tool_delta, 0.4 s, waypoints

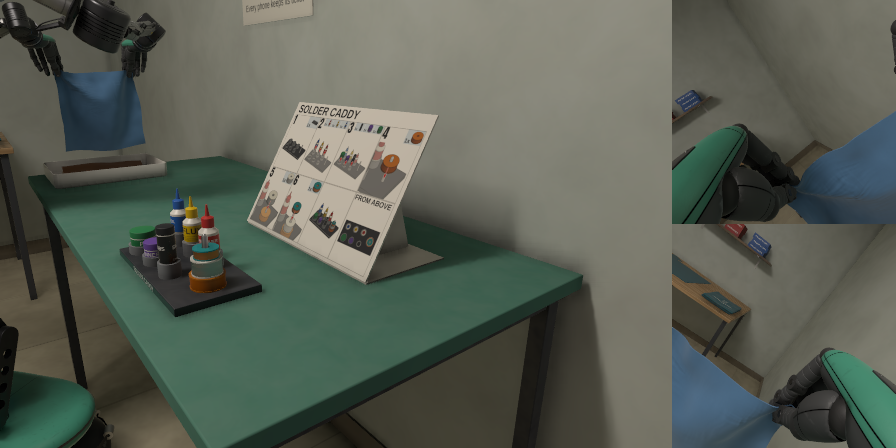R -650 9 1574, -33 88 34, -53 -48 70, 0, tips 14 46 124, 22 52 126, 2 48 126, -13 47 122, -28 49 109. L -814 4 1470, -2 88 47, 30 46 -84, 0, tips 14 -44 124, 23 -51 126, 6 -49 126, -13 -47 122, -27 -49 109. Base. Camera 334, 0 30 95, 100 0 0

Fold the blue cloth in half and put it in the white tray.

R500500500501500499501t505533482i496477489m503490495r500501500l500500500 L500501500500500500500t505466481i495521490m499512494r500500500l500500500 B500500500
